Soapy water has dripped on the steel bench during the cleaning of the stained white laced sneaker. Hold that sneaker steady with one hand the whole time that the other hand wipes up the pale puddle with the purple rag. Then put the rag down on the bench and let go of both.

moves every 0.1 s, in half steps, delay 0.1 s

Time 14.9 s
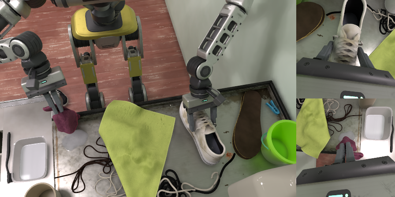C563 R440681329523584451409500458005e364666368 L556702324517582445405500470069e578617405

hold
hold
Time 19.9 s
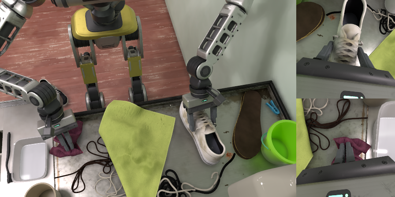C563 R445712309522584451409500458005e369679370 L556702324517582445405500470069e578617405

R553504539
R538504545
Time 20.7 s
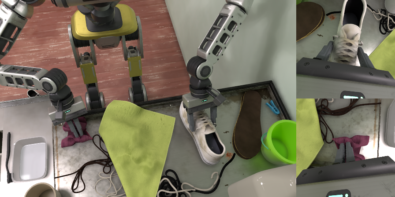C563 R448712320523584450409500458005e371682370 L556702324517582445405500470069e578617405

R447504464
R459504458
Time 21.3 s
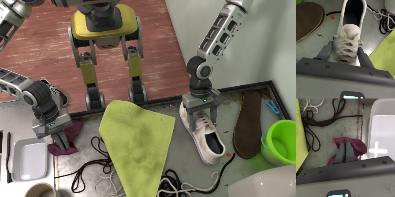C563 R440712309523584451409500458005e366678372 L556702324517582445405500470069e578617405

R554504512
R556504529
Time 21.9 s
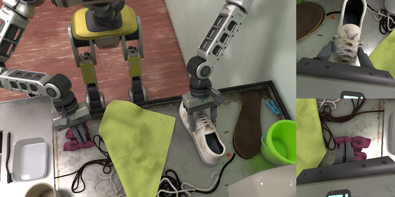C563 R454712316523584450409499458005e375682367 L556702324517582445405500470069e578617405

R477506520
R461506505
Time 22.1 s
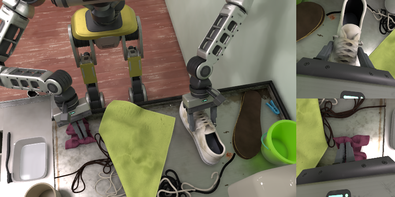C563 R453712319523584450409500458005e374683368 L556702324517582445405500470069e578617405

R450506489
R450506476
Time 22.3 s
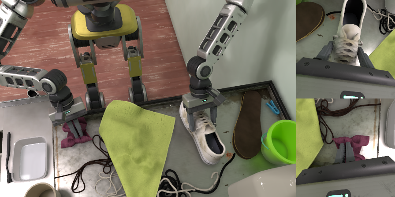C563 R449712319523584450409500458005e371682370 L556702324517582445405500470069e578617405

R456506468
R470506474
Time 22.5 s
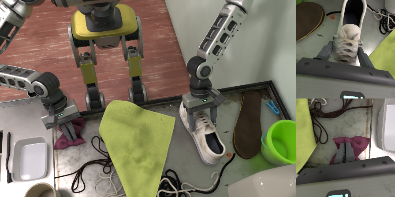C563 R444712316523584451409500458005e367680372 L556702324517582445405500470069e578617405

R484506488
hold
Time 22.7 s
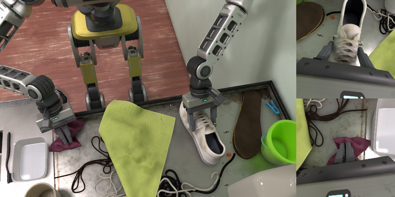C563 R441712314523584451409500458005e365679373 L556702324517582445405500470069e578617405

hold
hold
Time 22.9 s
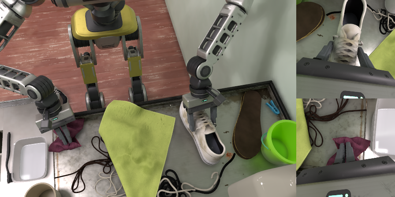C563 R441712314523584451409500458005e365679373 L556702324517582445405500470069e578617405

R497488500
R496468502
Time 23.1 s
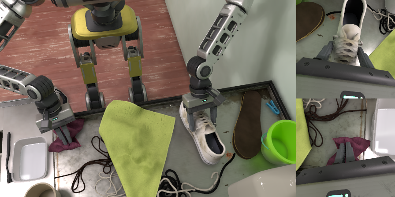C563 R441712314523584451409500458005e365679373 L556702324517582445405500470069e578617405

R498438506
R497416513
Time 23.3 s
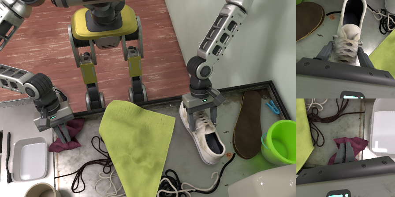C563 R441707314523584451409500458005e365678372 L556702324517582445405500470069e578617405

R496406525
R492410539
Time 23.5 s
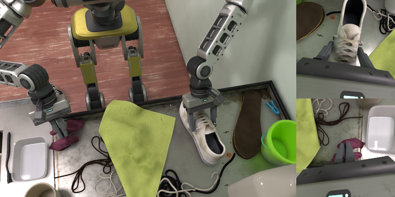C563 R440697316523584451409500458005e365675371 L556702324517582445405500470069e578617405

R489434560
R487462571
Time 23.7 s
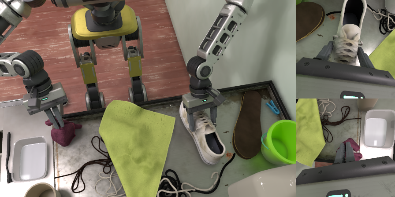C563 R439688321523584451409500458005e364671369 L556702324517582445405500470069e578617405

R489480560
R494490541
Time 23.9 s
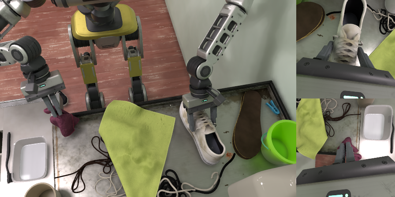C563 R438684329523584451409500458005e362669371 L556702324517582445405500470069e578617405

R497496520
hold
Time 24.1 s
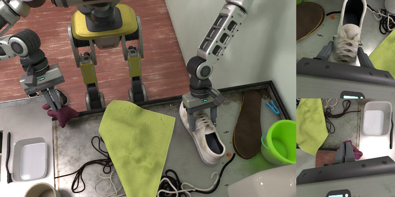C563 R437683333523584451409500458005e361668372 L556702324517582445405500470069e578617405

hold
hold
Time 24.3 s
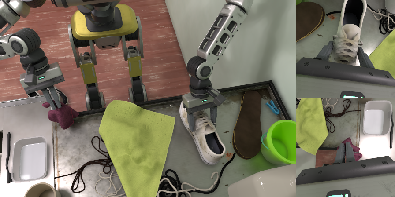C563 R437683333522584451409500458005e360668372 L556702324517582445405500470069e578617405

hold
hold
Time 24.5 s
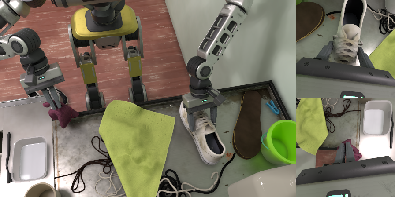C563 R437683333522584451409500458005e360668372 L556702324517582445405500470069e578617405

hold
hold
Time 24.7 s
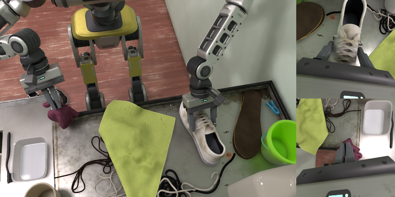C563 R437683333522584451409500458005e360668372 L556702324517582445405500470069e578617405

hold
hold
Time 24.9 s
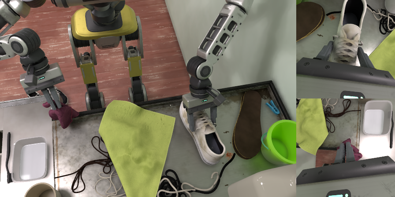C563 R437683333523584451409500458005e360668372 L556702324517582445405500470069e578617405

hold
hold
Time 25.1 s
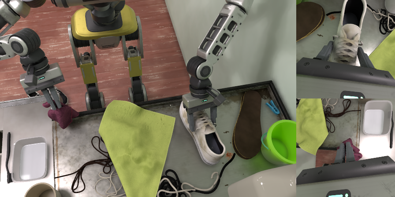C563 R437683333523584451409500458005e360668372 L556702324517582445405500470069e578617405

hold
hold
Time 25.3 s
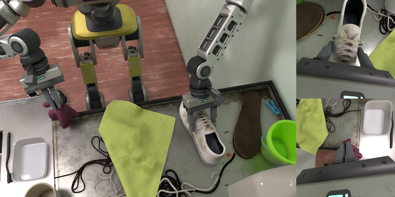C563 R437683333523584451409500458005e360668372 L556702324517582445405500470069e578617405

hold
hold
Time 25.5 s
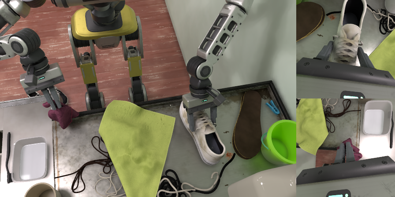C563 R437683333523584451409500458005e360668372 L556702324517582445405500470069e578617405

hold
hold
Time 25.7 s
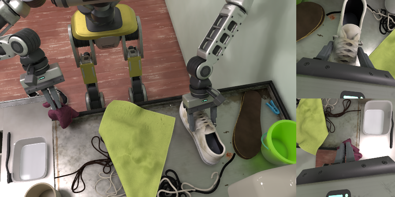C563 R437683333523584451409500458005e360668372 L556702324517582445405500470069e578617405

hold
hold
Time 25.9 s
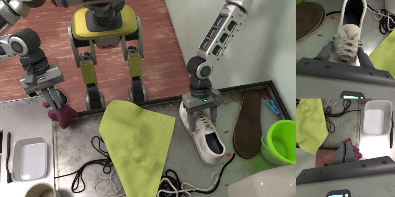C563 R437683333523584451409500458005e360668372 L556702324517582445405500470069e578617405

hold
hold
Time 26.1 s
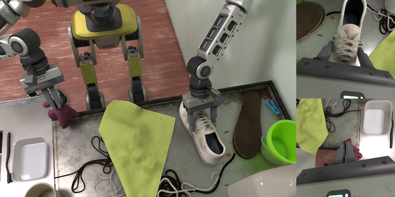C563 R437683333523584451409500458005e360668372 L556702324517582445405500470069e578617405

hold
hold
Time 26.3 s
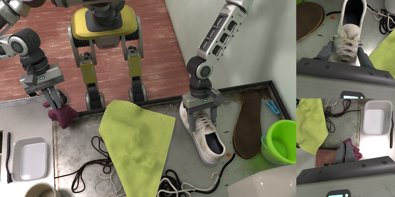C563 R437683333523584451409500458005e360668372 L556702324517582445405500470069e578617405

R504510488
R510520475
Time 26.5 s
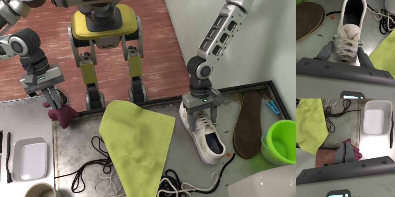C563 R437683333523584451409500458005e360668372 L556702324517582445405500470069e578617405

R515532458
R517542445
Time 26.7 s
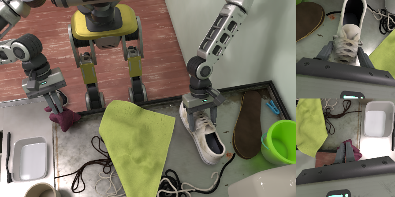C563 R439686329523584451409500458005e361669371 L556702324517582445405500470069e578617405

R521550438
R522554439
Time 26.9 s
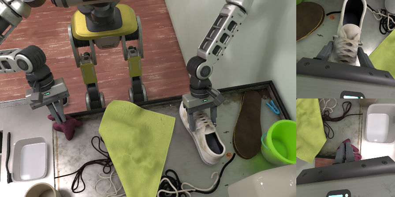C563 R441692323522584451409500458005e364671370 L556702324517582445405500470069e578617405

R518552448498500499500
R513550457
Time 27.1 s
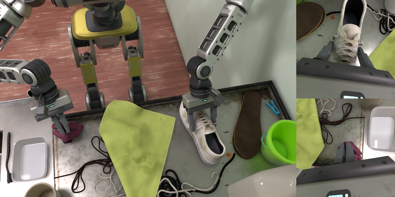C563 R443698316522584451409500458005e367674369 L556702324517582445405500470069e578617405

R513552464
R511552470
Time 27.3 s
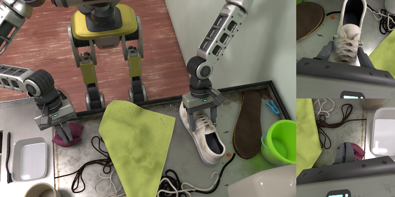C563 R445703312523584451409500458005e369677368 L556702324517582445405500470069e578617405

R507544478
R504528485
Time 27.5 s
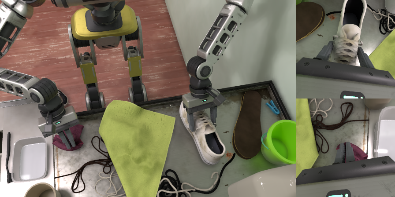C563 R446709309523584451409500458005e371679368 L556702324517582445405500470069e578617405

R503514492
hold
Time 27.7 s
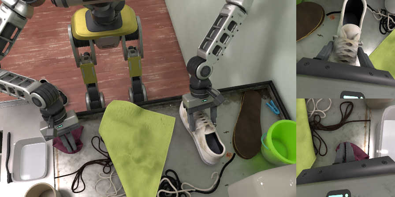C563 R446711307523584451409500458005e372680368 L556702324517582445405500470069e578617405

hold
hold
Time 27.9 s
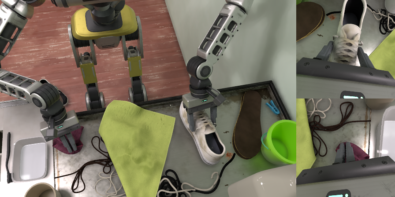C563 R446711307523584451409500458005e372680368 L556702324517582445405500470069e578617405

R502504504
R513506510
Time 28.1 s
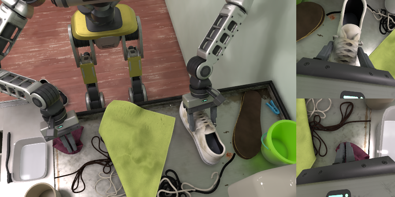C563 R446711307523584450409500458005e372680368 L556702324517582445405500470069e578617405

R524508518
R529508525
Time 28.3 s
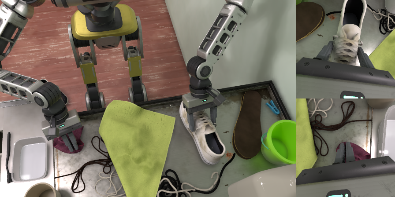C563 R448711308523584450409500458005e372681368 L556702324517582445405500470069e578617405

R529508528
R530508536
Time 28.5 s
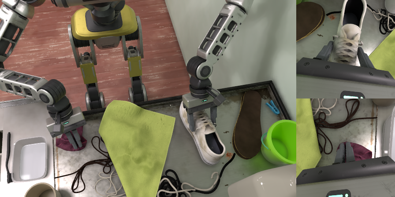C563 R451711311523584450409500458005e374682368 L556702324517582445405500470069e578617405

R522508543
R504508541
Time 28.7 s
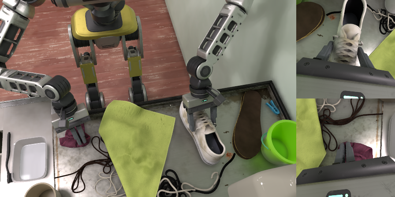C563 R454711315523583450409500458005e376683367 L556702324517582445405500470069e578617405

R483508532
R463508515
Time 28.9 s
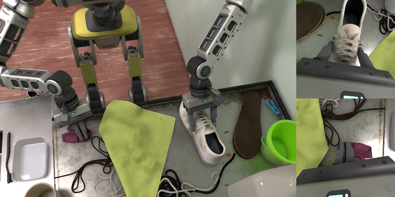C563 R454711318523583450409500458005e375683368 L556702324517582445405500470069e578617405

R448508498
R441508482
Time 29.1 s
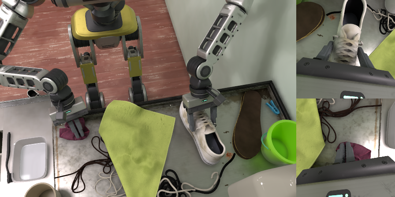C563 R449711319523583450409500458005e372683370 L556702324517582445405500470069e578617405

R443506469
R455506460
